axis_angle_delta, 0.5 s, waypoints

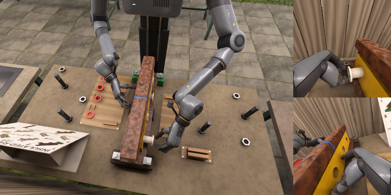R 442 -47 112, -2 87 -50, 99 -3 -10, 96, tips 17 -10 123, 29 101 125, 6 104 125, -13 40 66. L 660 111 117, 11 -63 -77, -99 -16 -1, 19, tips 17 -29 124, 25 -65 125, 6 -65 125, -13 -40 67. Base. Camera 840 87 795, -51 -8 -86, -15 99 0

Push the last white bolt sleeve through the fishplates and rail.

right position: -0.4 0.8 0.0; rotation: -0.01 0.10 1.00 1.8; gripper: 8.1; thumb: 0.0 0.0 0.0; index: -0.1 -1.2 0.2; middle: 0.0 0.0 0.0; ring: 0.0 0.0 0.0
left position: -0.1 -3.7 -0.2; rotation: -0.05 -0.75 0.66 0.1; gripper: 2.0; thumb: 0.0 0.0 0.0; index: 0.0 0.0 0.0; middle: 0.0 0.0 0.0; ring: 0.0 0.0 0.0
base: 0.0 0.0 0.0
